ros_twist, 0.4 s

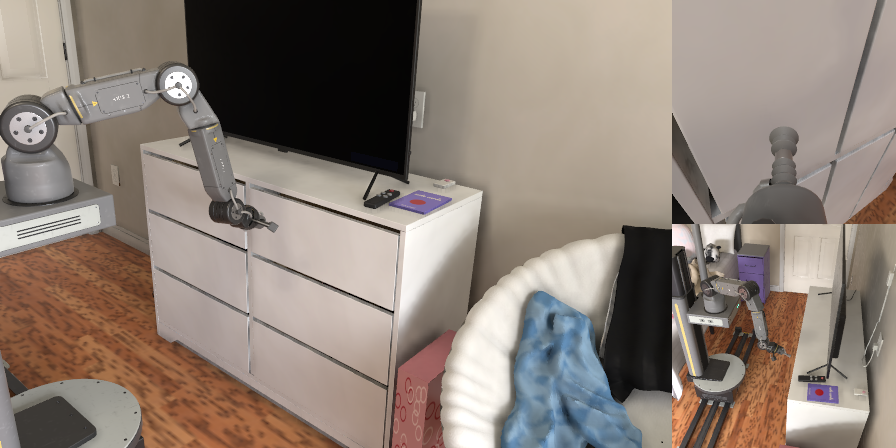R 613 -198 132, 88 5 -48, -46 -24 -86, 40. Camera -475 -1344 747, 72 60 -36, 65 -76 3

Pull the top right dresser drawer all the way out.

twist: {linear: {x: 0.021, y: -0.190, z: -0.020}, angular: {x: 0.33, y: -0.63, z: -0.15}}
gripper: {position: 0.040}
